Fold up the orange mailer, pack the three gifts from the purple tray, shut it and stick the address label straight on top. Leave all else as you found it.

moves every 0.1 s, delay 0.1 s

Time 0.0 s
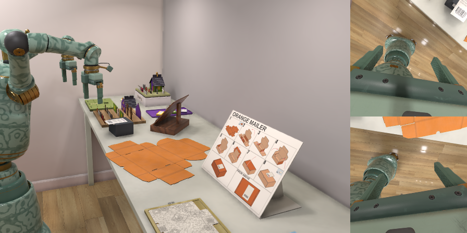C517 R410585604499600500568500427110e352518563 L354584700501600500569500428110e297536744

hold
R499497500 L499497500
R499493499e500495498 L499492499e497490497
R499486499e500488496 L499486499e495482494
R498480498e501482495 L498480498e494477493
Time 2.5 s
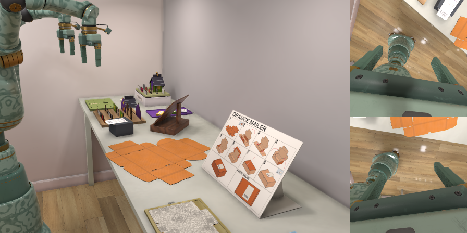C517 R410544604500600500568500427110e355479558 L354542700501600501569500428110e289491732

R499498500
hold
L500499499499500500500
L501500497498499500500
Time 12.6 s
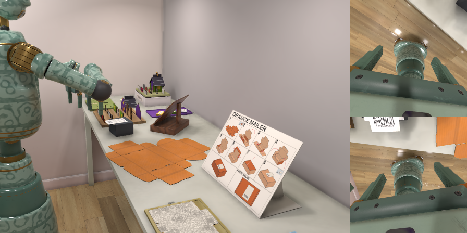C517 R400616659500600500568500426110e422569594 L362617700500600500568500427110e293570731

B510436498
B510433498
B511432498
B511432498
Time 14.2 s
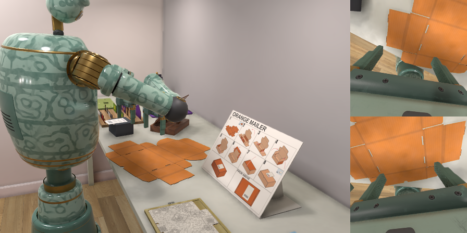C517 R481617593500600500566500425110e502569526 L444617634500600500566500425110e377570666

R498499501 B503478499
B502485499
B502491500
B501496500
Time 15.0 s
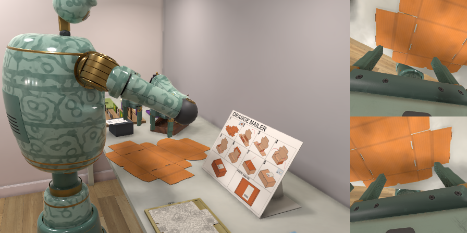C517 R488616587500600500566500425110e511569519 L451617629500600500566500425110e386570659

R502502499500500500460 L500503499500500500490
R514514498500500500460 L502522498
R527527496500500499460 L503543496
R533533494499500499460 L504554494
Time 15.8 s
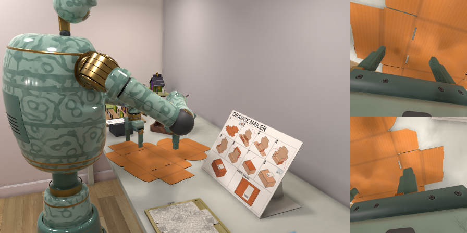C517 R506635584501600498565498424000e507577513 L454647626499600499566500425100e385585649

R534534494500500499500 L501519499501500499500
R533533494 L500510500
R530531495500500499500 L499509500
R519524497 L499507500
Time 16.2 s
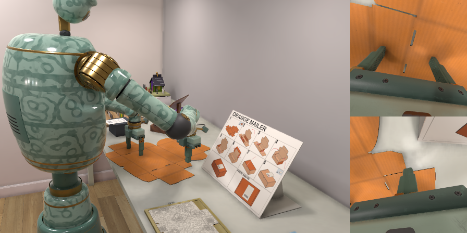C517 R520650581501600497565497424000e505581513 L455655625500600500566500424100e386589645

R508516500500500499500
R502511501
R500509501
R500506501
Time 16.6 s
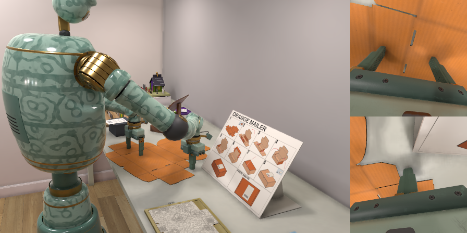C517 R524657580502600497565497424000e503583515 L455655625500600500566500424100e385589645

hold
hold
R497504504 L499508500
R494503507 L499509500
R491502510 L499510500
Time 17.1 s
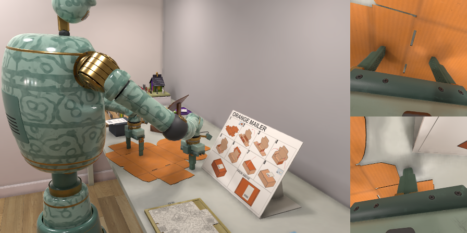C517 R524657580502600497565496425000e503583515 L455655625500600501566500424100e386589645

R490500511
R493496509502500502500
R497490505504500503500
R495484507508500507500
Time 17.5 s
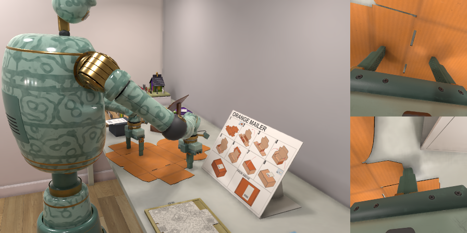C517 R521656583502600497565496424000e502583517 L455655625500600500566500424100e385589645

R493480509511500510500
R489477513513500512500
R485476517513500512500
R481480521513500511500
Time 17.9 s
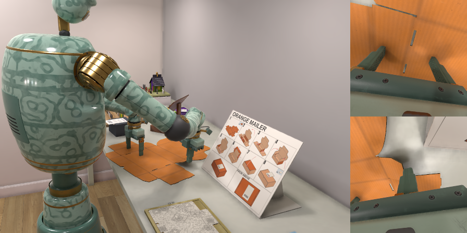C517 R519648585491599511565514425000e504582511 L455655625500600501566500425100e385589645

R484487518511500510500
R504495498506500506500
R522506477
R524525475501500501500
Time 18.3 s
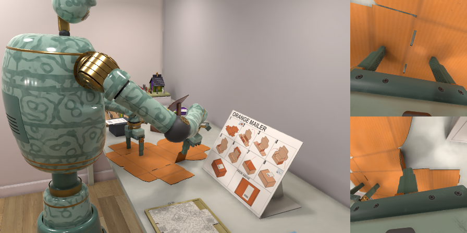C517 R515642590478594525562533429000e504582508 L455655625500600500566500425100e386589645

R514539486
R498529503
R487507516
R482486521
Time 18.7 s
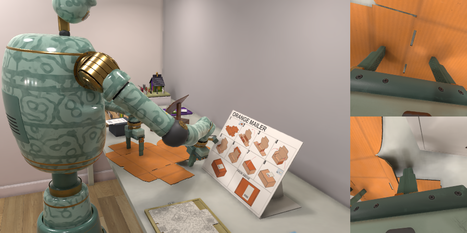C517 R520654584477594526561535429000e502585506 L455655625500600500566500425100e385589645

R481474523
R477479526
R474491531499500500500
R475505529497500498500
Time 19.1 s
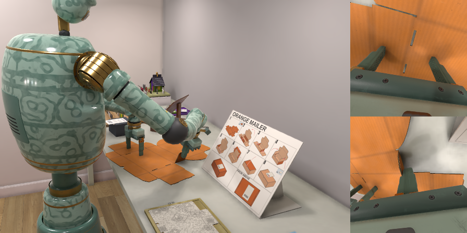C517 R512646593478594526561534429000e502584511 L455655625500600501566500425100e385589645

R478514525494500495500
R485519518492500493500
R490520512491500492500
R494515507493500494500
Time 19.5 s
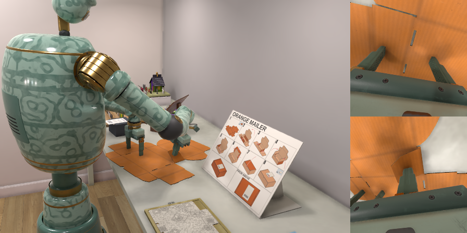C517 R503651604484597518563524426000e498585524 L455655625500600501566500425100e386589645

R497504504496500496500
R502483499499500499500
R503466493502500501500
R492471480500500501500
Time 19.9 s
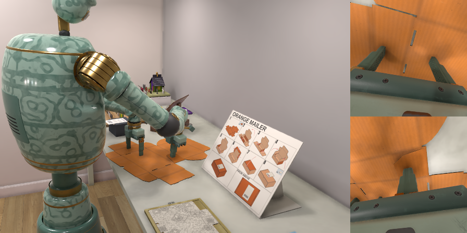C517 R501651606490599511565515425000e497585529 L455655625500600500566500425100e386589645

R479485468498500499500
R484496459496500498500
R498502455496500497500
R512507454496500497500
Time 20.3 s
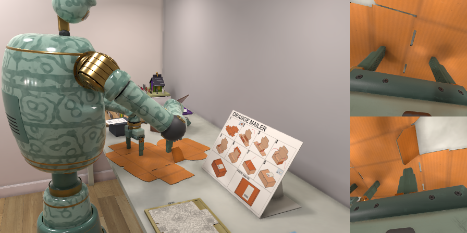C517 R496643593492599510565513425000e502584516 L455655625500600501566500425100e386589645

R521509455496500498500
R526509456496500498500
R526509458496500497500
R526509458496500497500
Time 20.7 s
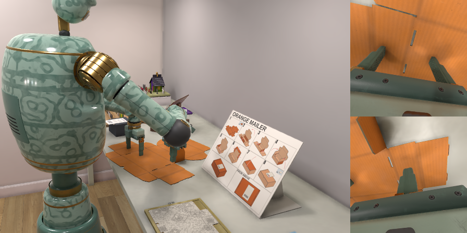C517 R502646574496600505565506424000e504582499 L455655625500600500566500425100e385589645

R526511457495500497500
R524515461496500497500
R522519466496500497500
R514513480
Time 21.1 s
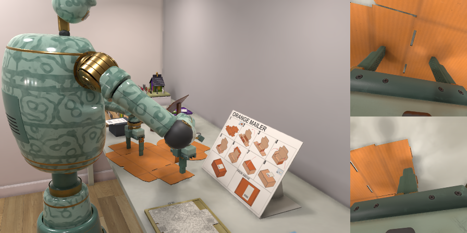C517 R513651556501600500565499424000e505579486 L455655625500600501566500425100e385589645

R506504494
hold
hold
hold
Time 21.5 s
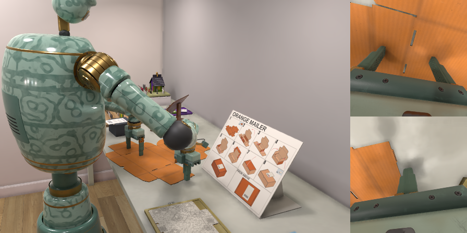C517 R516654550502600497565497424000e504578483 L455655625500600501566500425100e386589645

R500501501
R500504501
R499510502
R498510504
R496505505
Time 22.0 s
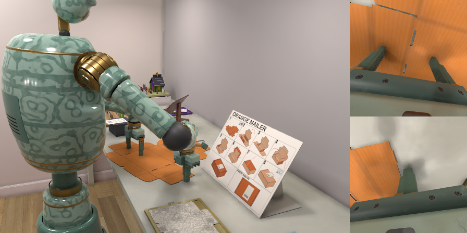C517 R516656550502600497565497424000e504579484 L455655625500600501566500425100e386589645

R495501507
R494501508
R495498507501499501500
R496493505503499502500
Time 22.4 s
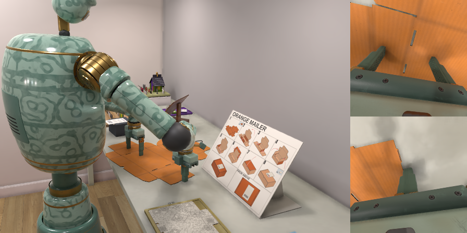C517 R514657552502600497565496424000e504580486 L455655625500600501566500425100e386589645

R496487506506500505500
R494482508509500509500
R491479511512500511500
R487478515513500512500
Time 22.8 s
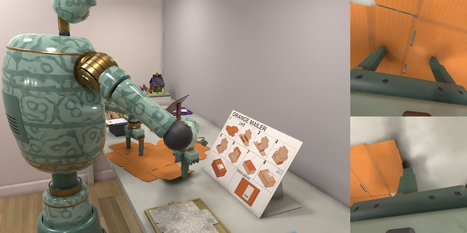C517 R513651553494600506565508425000e504578482 L455655625500600501566500425100e385589645

R484481519513500511500
R482485521512500511500
R490492507511499510500
R507497482509499509500
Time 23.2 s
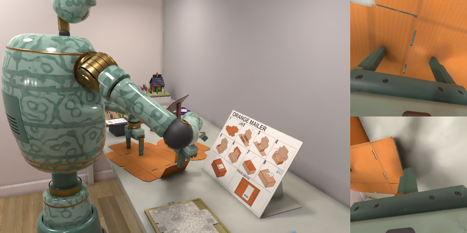C517 R507643560480595524562531428000e505575478 L455655625500600501566500425100e385589645

R504500469503500503500
R479501474494500494500e495493481
R458505484487500489500
R452510490484501487500
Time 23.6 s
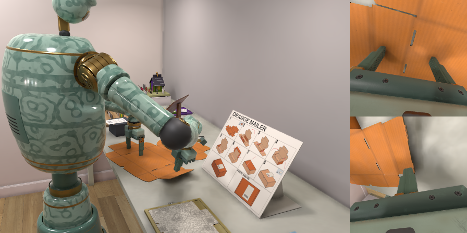C517 R502643549481596522563529428000e502571469 L455655625500600501566500425100e385589645

R458519495485501486500
R467530501485500486500
R478528504488500490500
R491514503495500495500
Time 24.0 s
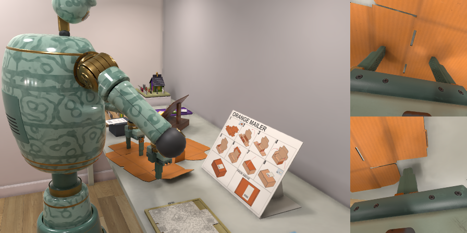C517 R485653548500600500566500425000e499581477 L455655625500600501566500425100e385589645

R499503501499500499500
R501500500
R501500501
hold
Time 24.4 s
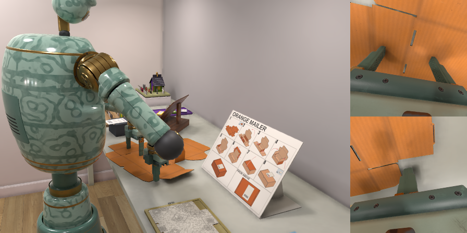C517 R484654548503600498565497424000e498585480 L455655625500600501566500425100e385589645

hold
R501501501
hold
R501501501
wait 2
R500505500
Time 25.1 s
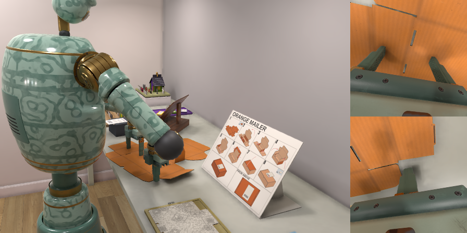C517 R484655548502600498566497425000e498585480 L455655625500600501566500425100e386589645

R499509501
R498507503
R496503505
R494503508
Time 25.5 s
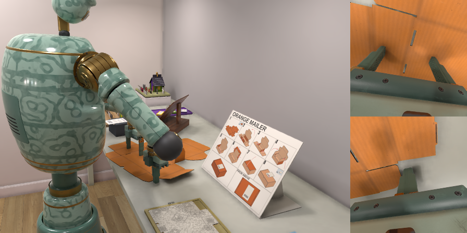C517 R484656548503600497566496425000e497586481 L455655625500600501566500425100e386589645

R492502510
R494497508502501502500
R496492506504501504500
R496485507508500507500
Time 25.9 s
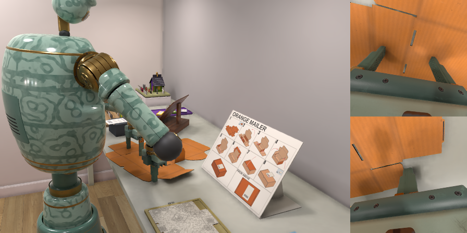C517 R482656550502600498565497424000e497587483 L455655625500600501566500425100e386589645

R494480509511499510500
R490476514513500512500 L499510499
R486475519514500512500
R482480522513500511500
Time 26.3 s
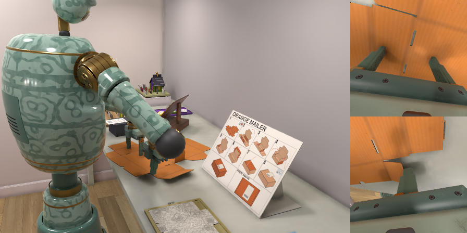C517 R480647553488598513564517425000e499582476 L455655626500600501565500424100e385589645

R484487520511500510500
R502498500507500506500
R521510480
R523527477
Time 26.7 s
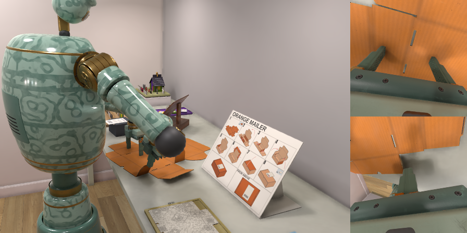C517 R478643555478594525562533429000e499579472 L455655626500600501565500424100e386589645

R514538486
R500528502
R487507515
R482485521
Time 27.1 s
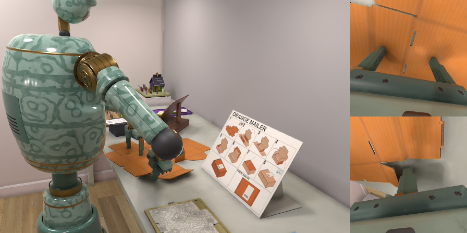C517 R481654552478594526562534429000e496580468 L455655626500600501565500424100e385589645

R481474522
R477478527
R474491530
R475504529497500498500
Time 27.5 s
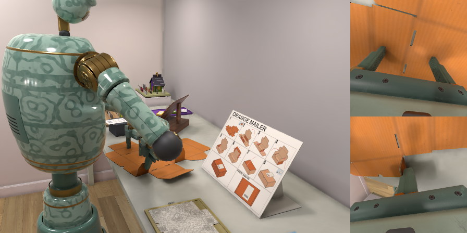C517 R472646562478594526562534429000e497584476 L455655626500600501565500424100e385589645

R479514524494501496500
R485519518492501493500
R490519512491500492500
R494514508493500493500
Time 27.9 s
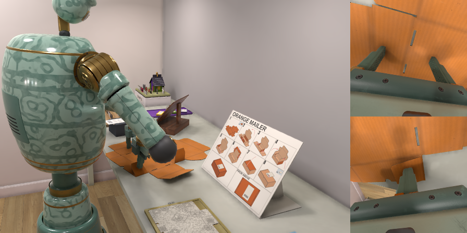C517 R464652572486598517564522426000e493593491 L455655626500600501565500424100e385589645

R497504504496500496500
R502483499499500500500
R507467498501500502530
R518472514498500499500
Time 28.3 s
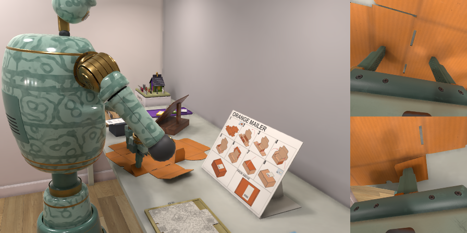C517 R463649573490599512564515425000e492595498 L455655626500600501565500424100e385589645

R528485531494500495540
R535496529494500495540
R539503516496500497540 L499508499
R539508507497500497530e502496505 L498498499
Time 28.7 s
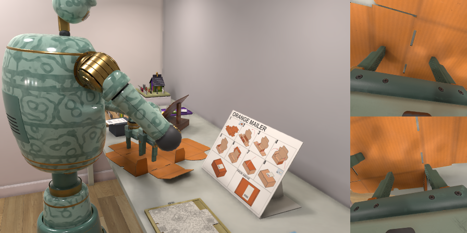C517 R476644582495600505565507424085e497590509 L455655626500600501565500424100e386589645

R537512507498500497500 L498487504500500500460
R532519509498500497500 L501485524500500500460
R525524509498500497500 L503492544500500501460
R515521506 L504496554501500501460
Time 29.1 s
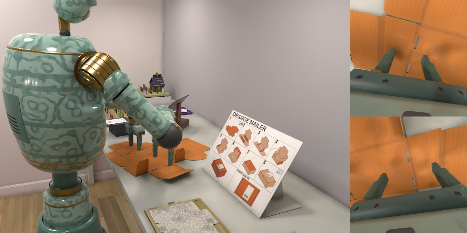C517 R491651585499600501565501424100e498589512 L455651632500600501565501424060e385587647

R506515502 L504498554501500501460
R500512500 L505505550501500501476
R499511499500500500500 L507511543502500501500
R499510499 L505510526
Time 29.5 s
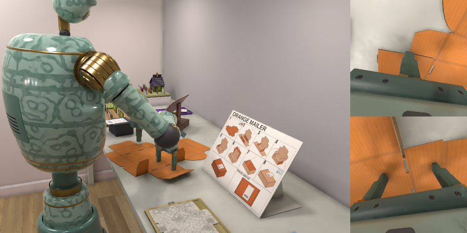C517 R494656586501600500565500424100e496590514 L457651655498600501565503424000e387582650

hold
hold
hold
hold
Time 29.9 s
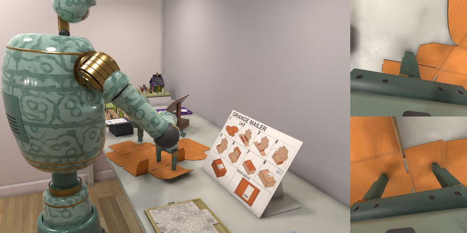C517 R494656586500600500565500424100e496590515 L458653659498600503565504424000e389582650

hold
L502501501
hold
hold
hold
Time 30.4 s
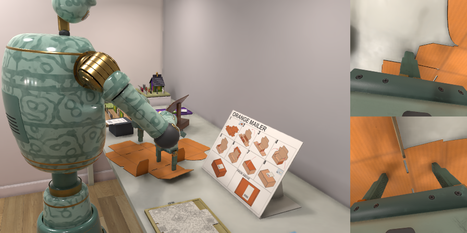C517 R494656586500600500565500424100e496590515 L458653659498600503565504424000e390582649

L501505501
L502509501
R499510500 L504507498
L506503496
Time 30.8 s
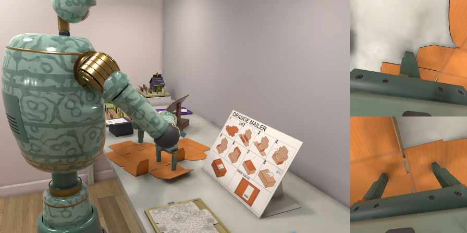C517 R494656586500600500565500424100e496590515 L459655659498600503565504424000e390582649

L508503494
L508502493
L506497494498500498500
L505492496496500497500
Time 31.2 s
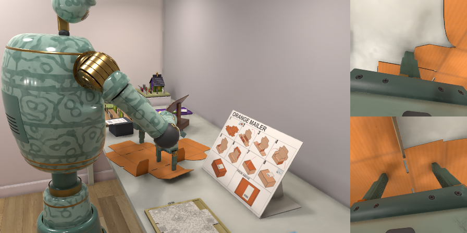C517 R494656586500600500565500424100e496590515 L460655658497600503566504425000e392582648

L507485494492500493500
L509480491489500490500
L513478487487500488500
L517478482486500488500
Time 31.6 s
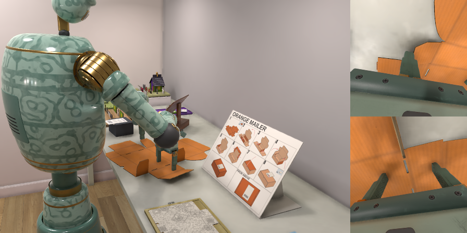C517 R494656586500600500565499424100e496590515 L461648656507599492565489425000e388581651

L520481478487500489500
L518487481489500490500
L498496504493500494500
L479507525
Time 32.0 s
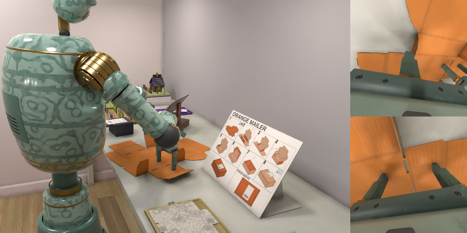C517 R494656586500600500565500424100e496590515 L468641649522594475562467429000e385582651

L477525526
L487539515
L503528498
L514508485
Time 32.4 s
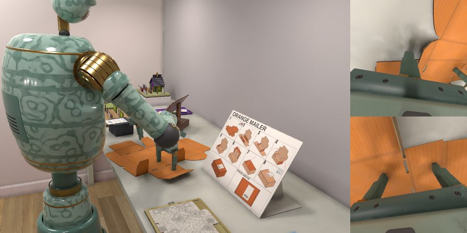C517 R494656586500600500565500424100e496590515 L460652657522594474562466429000e380584651

L519486481
L520475480
L525479475
L528491471
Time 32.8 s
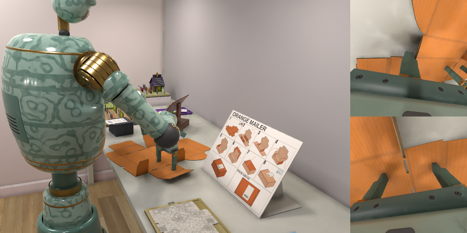C517 R494656586500600500565500424100e496590515 L468646649522594475562466429000e384584650

L527504472503500502500
L522514477506500505500
L516519484508500507500
L511520489508500508500
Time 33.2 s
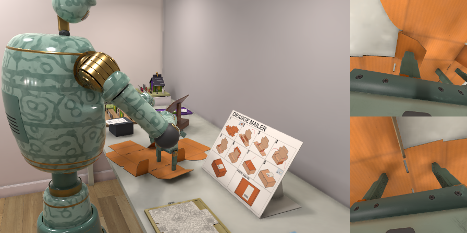C517 R494656586500600500565499424100e496590515 L478648637518596480563474427000e395584644

L507515494507500507500
L504504497505500504500
L500483502501500501500
L493467504498500499500
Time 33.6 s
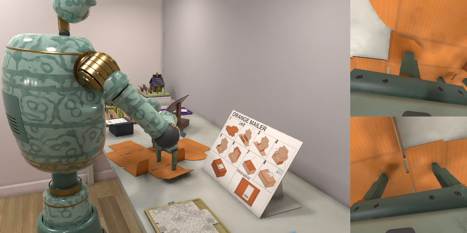C517 R494656586500600500565500424100e496590515 L480652634510599489565486425000e404583638

L479471494499500499500
L466485483501500502500
L457497488502500504500
L455502502503500504500
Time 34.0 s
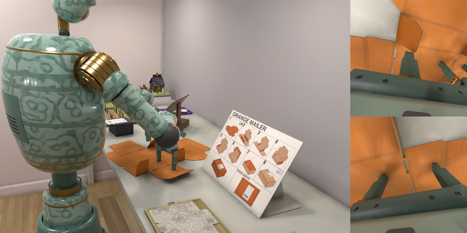C517 R494656586500600500565500424100e496590515 L470642631509599490565486425000e394583645

L456506516503500504500
L457509525503500504500
L458510529503500504500
L459509530503500504500
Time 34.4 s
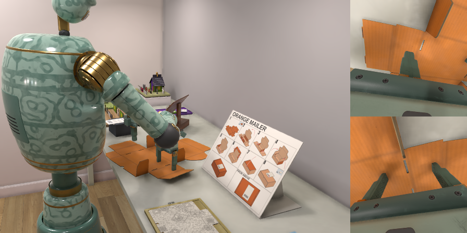C517 R494656586500600500565500424100e496590515 L451644639505600496566493425000e379584652

L460509530503501504500
L461510530503500503500
L464515528503500503500
L468519525503500504500
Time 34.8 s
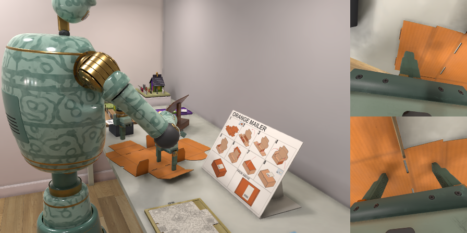C517 R494656586500600500565500424100e496590515 L434648652501600500566500425000e364581656

L481514516
hold
L500501501
hold
